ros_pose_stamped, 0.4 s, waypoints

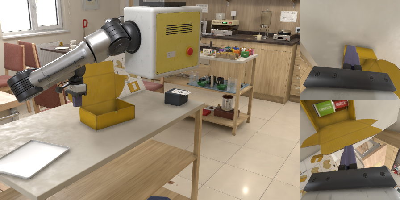R 476 -15 352, 1 42 -91, 3 91 42, 0. L 329 249 164, 0 0 -100, 100 -2 0, 0. Base. Camera -955 973 665, 69 -65 -32, -68 -73 0
right_pose: {position: {x: 0.4759, y: -0.0154, z: 0.3520}, orientation: {x: 0.013, y: 0.976, z: 0.217, w: 0.002}}
right_gripper: {position: 0.0000}
left_pose: {position: {x: 0.3287, y: 0.2490, z: 0.1644}, orientation: {x: 0.716, y: 0.699, z: 0.003, w: 0.000}}
left_gripper: {position: 0.0000}
base: {forward: 0.0000, left: 0.0000, turn_left: 0.000}

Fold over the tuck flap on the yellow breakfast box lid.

right_pose: {position: {x: 0.4764, y: -0.0172, z: 0.3397}, orientation: {x: 0.013, y: 0.976, z: 0.216, w: 0.003}}
left_pose: {position: {x: 0.3316, y: 0.2505, z: 0.1673}, orientation: {x: 0.738, y: 0.675, z: 0.003, w: 0.000}}
